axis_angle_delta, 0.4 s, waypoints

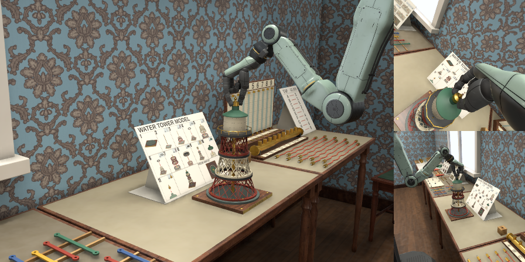R 552 -21 1127, 0 0 -100, 97 24 0, 0, tips 5 43 148, 34 68 150, 8 54 84, -14 50 75. Base. Camera -192 1256 1348, 57 -79 -22, -81 -58 1

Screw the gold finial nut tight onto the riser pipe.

position: 0.0 0.0 0.0; thumb: 1.3 0.5 -0.2; index: -0.6 -0.7 -0.4; middle: 0.0 0.0 -0.1; ring: 0.0 0.0 0.0
base: 0.0 0.0 0.0
